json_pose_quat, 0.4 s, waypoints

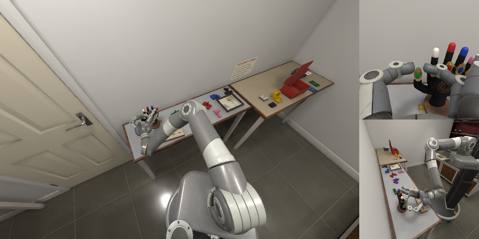R 518 577 188, 85 53 1, 53 -85 4, 16, tips 0 -21 158, 30 121 160, 0 19 160, -30 123 159. Camera 11 171 955, 57 12 -82, 20 -98 0
{"arm": {"position": [0.518, 0.577, 0.188], "rotation": [0.181, -0.673, -0.207, -0.686], "gripper": 0.016, "thumb": [0.000, -0.021, 0.158], "index": [0.030, 0.121, 0.160], "middle": [0.000, 0.019, 0.160], "ring": [-0.030, 0.123, 0.159]}}

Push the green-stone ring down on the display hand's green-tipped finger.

{"arm": {"position": [0.520, 0.578, 0.187], "gripper": 0.006, "thumb": [0.000, -0.016, 0.158], "index": [0.030, 0.124, 0.157], "middle": [0.000, 0.014, 0.160], "ring": [-0.030, 0.125, 0.158]}}
